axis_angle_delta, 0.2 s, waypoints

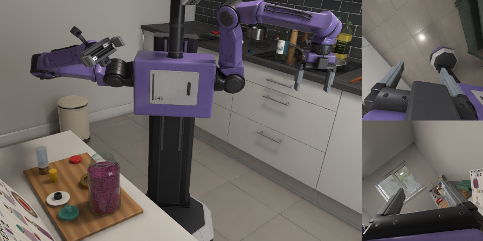R 481 -203 439, 86 42 28, 51 -73 -45, 94. L 343 475 314, 0 0 -100, 0 -100 0, 94. Base. Camera 1463 -9 687, -91 3 -42, 1 100 6

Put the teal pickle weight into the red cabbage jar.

right position: 2.0 -3.0 -1.4; rotation: -0.10 0.52 -0.85 17.4
left position: 0.0 0.0 0.0
base: 0.0 0.0 0.0
